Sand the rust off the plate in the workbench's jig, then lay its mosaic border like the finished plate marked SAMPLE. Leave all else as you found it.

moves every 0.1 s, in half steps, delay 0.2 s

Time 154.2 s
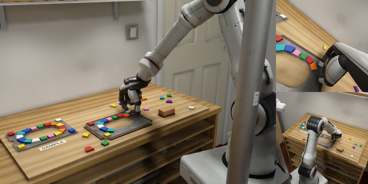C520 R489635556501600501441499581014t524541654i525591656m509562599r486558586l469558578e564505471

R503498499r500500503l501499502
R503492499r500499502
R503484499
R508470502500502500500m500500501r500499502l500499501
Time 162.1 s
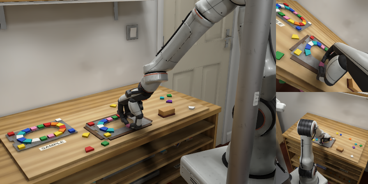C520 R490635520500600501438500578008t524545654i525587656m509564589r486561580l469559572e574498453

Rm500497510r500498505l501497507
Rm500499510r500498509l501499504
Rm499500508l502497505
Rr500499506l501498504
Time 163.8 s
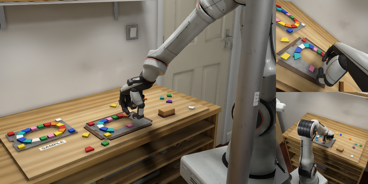C520 R492627531500600501439500579016t524540654i524593656m509562605r486557594l470555585e576498454

R523496599
R523496599503504499500
R523498599504504500500
R524498597503504499500
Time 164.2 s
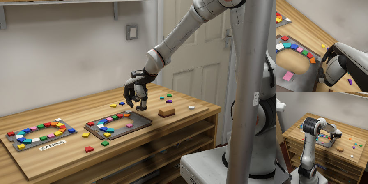C520 R496627552500600499441501580016t524540654i524593656m509562605r486557594l470555585e571501465

R524498597503504499500
R522498598502504501500
R522500598503504502500
R522502598504504500500
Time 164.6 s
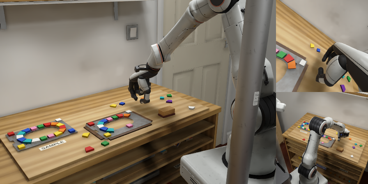C520 R501627574501600499443501582016t524540654i524593656m509562605r486557594l470555585e568505476

R521504591503504499500
R517512570
R511520548
R506520522
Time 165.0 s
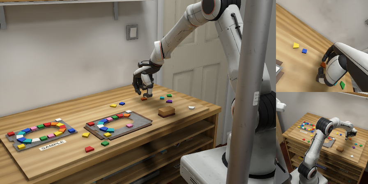C520 R505628595501600499445501584016t524540654i524593656m509562605r486557594l470555585e566512489

R503514506
R500506500
hold
R501498498502502501500
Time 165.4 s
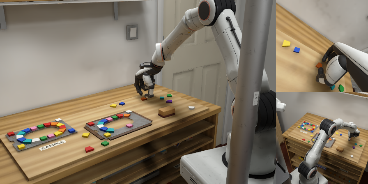C520 R506632602501600500445501584016t524540654i524593656m509562605r486557594l470555585e565516495

hold
hold
hold
hold
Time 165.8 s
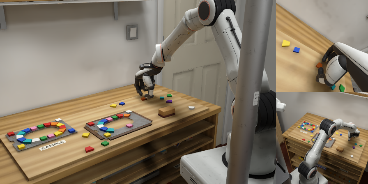C520 R506632602500600501446500584016t524540654i524593656m509562605r486557594l470555585e565516495

hold
R501498498
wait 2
R499506497
R500514496
R500518496
R501514498
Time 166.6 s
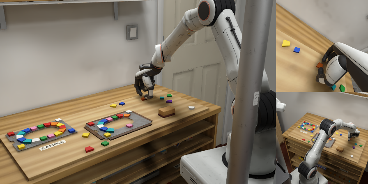C520 R506633602500600501446500584016t524540654i524593656m509562605r486557594l470555585e565517495

R501510498
R501506498
hold
hold
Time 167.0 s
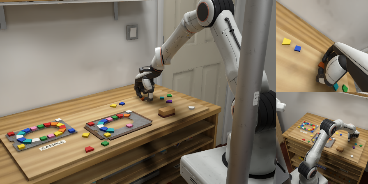C520 R506636602500600501446499584015t524540654i524593656m509562605r486557594l470555585e564518496

Ri500500501
Rt500505500i500495501
Rt500510500i501490501
Rt500501500i500499500
Rt501503498i501497498m500500497r499500497l500501497
Rt501505497i501495497m500499495r500500496l501501496
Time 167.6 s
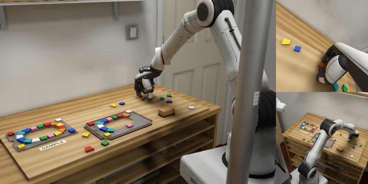C520 R506636602500600501446499584009t524545654i525589657m509562605r486557594l470555585e564518496

Rm500500495r500500496
Ri501494499m500500495r500500496l501501496
Rt500505499m500500496r500500496
Rm500500496r500501496l501501497
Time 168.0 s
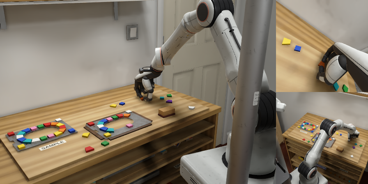C520 R506636602500600501446499584006t525547653i525588655m509561601r486557590l470556581e564518496

Rt500506498i500494498m500500496r500501496l500501497
Rm500500496r500501496l500501497
R504498498i501493498m500500496r499501496l500501497
R504490498m500501496r499501497l500501497
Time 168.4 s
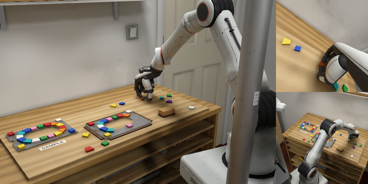C520 R506636602500600501446499584006t525547654i525587655m509562595r486558585l470558577e564518496

R501476494500498500500
R498456487500496500500m500502498r500502498
R498454464500488500500
R494466431500478500500
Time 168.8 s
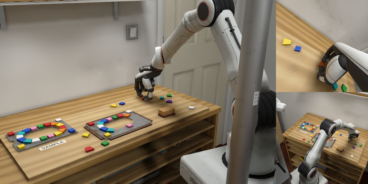C520 R506634601500600501446500584006t524547654i525587656m509563590r486559581l469559573e565517495

R491484409500470500500
R489492403500466500500
R490498402497464501500
R490500402497462501500
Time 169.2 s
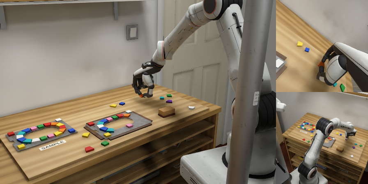C520 R504627588500600502434499575007t524547654i525587656m509564589r486560580l469559572e568510486

R490500402497462501500
R489498399497462501500
R489500399496462500500
R490500402496462500500
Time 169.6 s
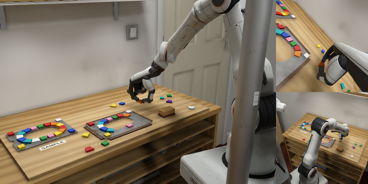C520 R502627567500600503416499554007t524547654i525587656m509564589r486560580l469559572e571505476

R490500402496462500500
R490500402497466501500
R492506414497472501500
R494514434496478500500
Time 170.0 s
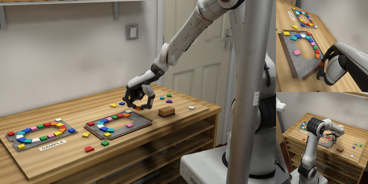C520 R499627546500600502404500529007t524547654i525587656m509564589r486560580l469559572e573502468

R496518459496486500500
R499516481
R501510494497498501500
hold
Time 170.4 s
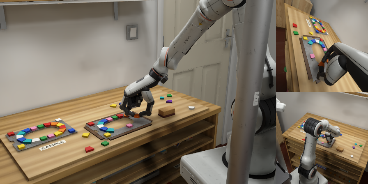C520 R497630532500600502401500513007t524547654i525587656m509564589r486560580l469559572e574500464

hold
hold
hold
hold
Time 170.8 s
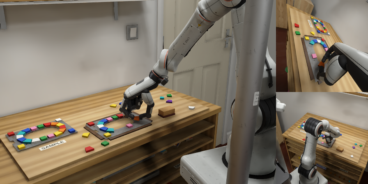C520 R497631531500600501401500512007t524547654i525587656m509564589r486560580l469559572e574501465

R503504499
R503508502502502501500
R502512501
R503512499
R503510499
R503506499t501505499i501495498
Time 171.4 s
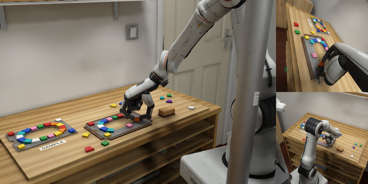C520 R497633531500600501401500513007t524547654i525587656m509564589r486560580l469559572e573501466

R501502498t500502499i500498499
Rt500499500i500501500
hold
Rt500498500i500502500
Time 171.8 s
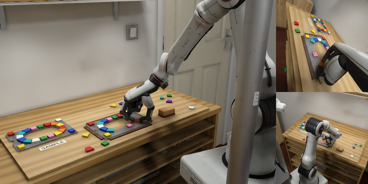C520 R497635531500600501401500513007t524547654i525587656m509564589r486560580l469559572e572501467

Rt500497500i500503500
Rt500496500i499504500
hold
Rm500498507r500497504l501497503
Rt500499500m500497510r500498509l501497507
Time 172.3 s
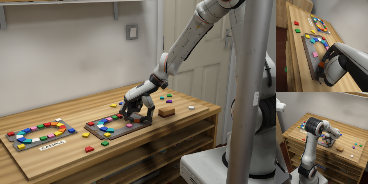C520 R497635531500600501401500513014t524543654i524592656m509564589r486560580l469559572e572501467

Rm500498511r500500507l501497507
Rm500500508r500499504l500499503
Rm500501506r500500503l500500502
Rl501500502
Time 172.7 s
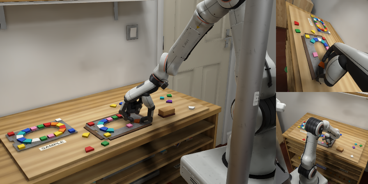C520 R497635531500600501401500513014t524541654i524592656m509561601r486558588l470555580e572501467

Rr500500503l501500502
R503496499r500500503l501500503
R503490499r500500503
R502480501r500500502l500500502
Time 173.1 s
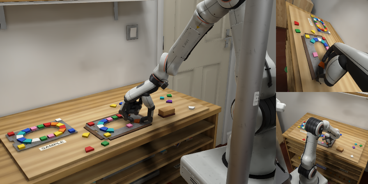C520 R497635531500600501401500513015t524541654i524593656m509562605r486558591l470555582e572501467

R496466514500504500500
R490458533500508500500
R478470566500514500500
R470488591500520500500
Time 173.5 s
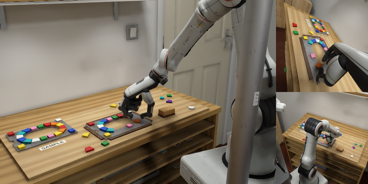C520 R497630533500600501401500515015t524541654i524593656m509562605r486558593l470555584e574501466

R466498603500524500500m500500501
R465498604500528500500
R466498603502528501500
R465498604503528502500
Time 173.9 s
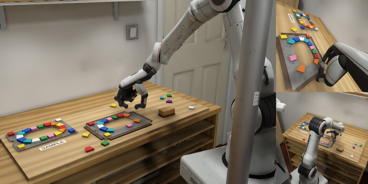C520 R491627550501600500404500527015t524541654i524593656m509562605r486558593l470555584e569504474

R465500604503528502500
R466502603503526502500
R474510577504518500500
R481518552504512500500
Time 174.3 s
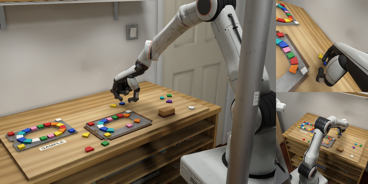C520 R482628576501600499413501549015t524541654i524593656m509562605r486558593l470555584e562512486

R489520526503508502500
R497516510
R502508501
hold
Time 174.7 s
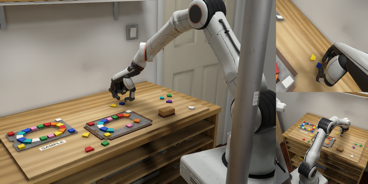C520 R479631586501600499417501556015t524541654i524593656m509562605r486558593l470555584e557519494

hold
hold
hold
R500506500502500501500
R500514500503502499500
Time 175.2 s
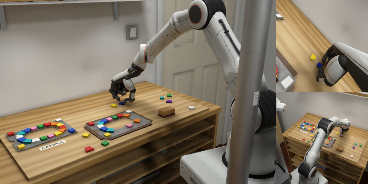C520 R479632586500600500417500556015t524541654i524593656m509562605r486558593l470555584e557519494

R501518498
R501514498
R503508499
R501504498
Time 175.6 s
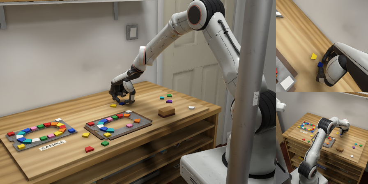C520 R479635586501600501418500557015t524541654i524593656m509562605r486558593l470555584e556520494

Ri500500501
hold
Rt500502500i500499501
R504504498t500508500i500493501
Rt500501500i500500501
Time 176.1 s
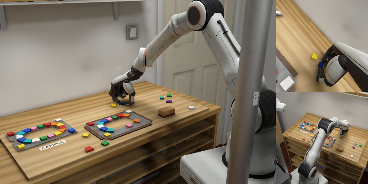C520 R478636586500600502418499557014t524541654i525592656m509562605r486558593l470555584e556520495

Rt500501499i500498499m500500498r500500499l500501499
Rt501503498i501495498m500499495r499500496l501501496
Rt501507498i501493498
Rm500500495r500500496l501501496
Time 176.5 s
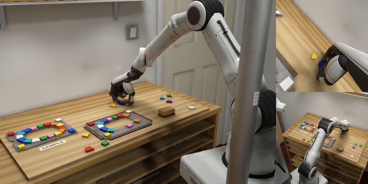C520 R478636587500600502418499557010t524544654i525590656m509562605r486558593l470555584e556520495

Ri500495499m500500495r500500496l501501497
Rt500504499i501495499m500500496r500501496l501501497
Rm500500496r500501496l500501497
Rt500505499i501494499m500500496r500501496l500501497
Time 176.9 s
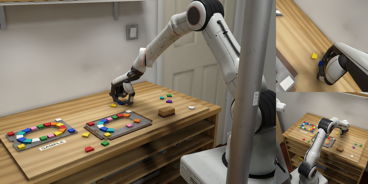C520 R478637586500600502418499557005t525548653i525587655m509561598r486558588l470557579e556520495

Rm500500496r500501496l500501497
Rm500501496r500501496l500501497
R502502497t501506498i501493498
R502494497m500502498r499502498l500501498
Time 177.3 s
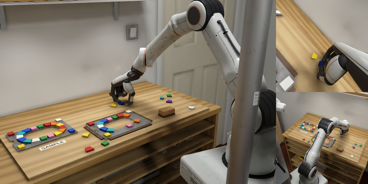C520 R478636586500600502418499557004t525548654i525586655m509561593r486559583l470558575e556520495

R503484495
R506466490
R515452479500502500500
R528458452500508500500
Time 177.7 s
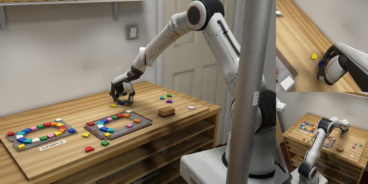C520 R479635586501600501418500557005t525548654i525586656m509563590r486560580l469560572e556520494

R542474425500514500500
R550490411500516500500
R553496408498516499500
R553500408498516499500
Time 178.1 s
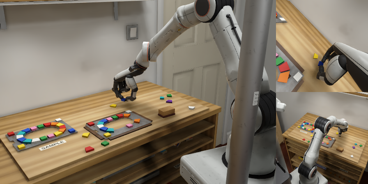C520 R484628577500600502421499561005t525548654i525586656m509563589r486561580l469560572e561511484

R551500409498516499500
R550500414498516499500
R546500421497516498500
R541502429497514498500
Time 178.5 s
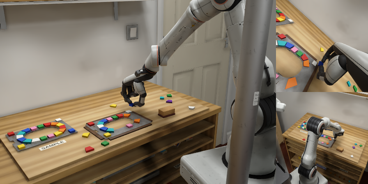C520 R494627557499600502429498571005t525548654i525586656m509563589r486561580l469560572e570502468

R538502434497512498500
R536502438498510499500
R532506445498508499500
R524514454498506499500
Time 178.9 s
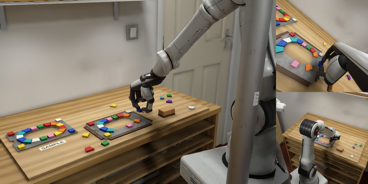C520 R503627541499600502438498578005t525548654i525586656m509563589r486561580l469560572e578498455

R515520470498506496500
R506520485
R501512494
hold
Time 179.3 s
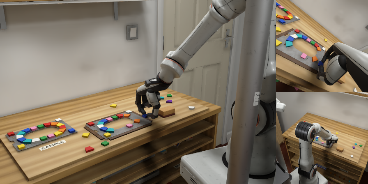C520 R508630532500600501442499581005t525548654i525586656m509563589r486561580l469560572e583497449

hold
R502500501
hold
hold
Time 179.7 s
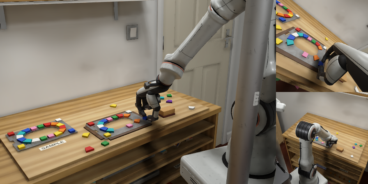C520 R508631531501600501442500582005t525548654i525586656m509563589r486561580l469560572e582497450

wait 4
R502500501
hold
hold
hold
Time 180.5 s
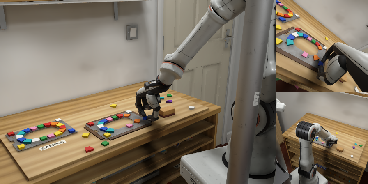C520 R508631531501600501442500582005t525548654i525586656m509563589r486561580l469560572e582497450

R501502498501498503500
R502508497501496503500
R503512499
R502512501
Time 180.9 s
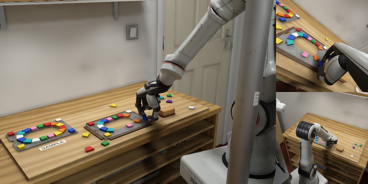C520 R508632531500600501442499581005t525548654i525586656m509563589r486561580l469560572e582497450

R501508498500500500500
R501506498t500505498i501494497
Rt500502499i500498499
Rt500499500i500501500
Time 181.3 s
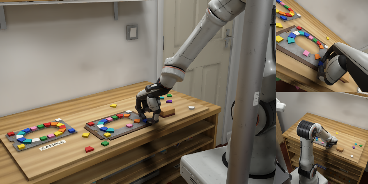C520 R508635531500600500441500580005t525548654i525586656m509563589r486561580l469560572e581498452

Rt500499500i500502500
Rt500498500i500502500
Rt500497500i500502500
Rt500495500i499504500m500499502r500499502l500499502
Rm500499508r500498506
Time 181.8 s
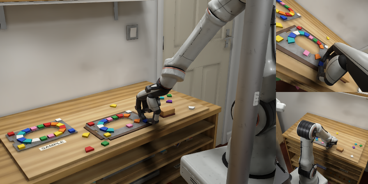C520 R508635531500600500441500580007t525547654i525588656m509563589r486561580l469560572e580498452

Rm500499508r500498505l501497507
Rm500500509r500498509l502496506
Rt500499500m500500508l501498507
Rr500499506l501500505
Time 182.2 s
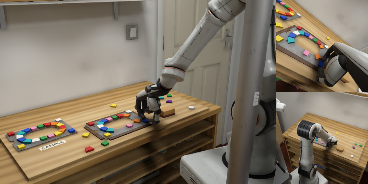C520 R508635531500600500441500580014t525542654i524592656m509562596r486559585l469558575e580498452

Rl500501504
Rm500500502r500500502l501500502
hold
R503498499i500501501
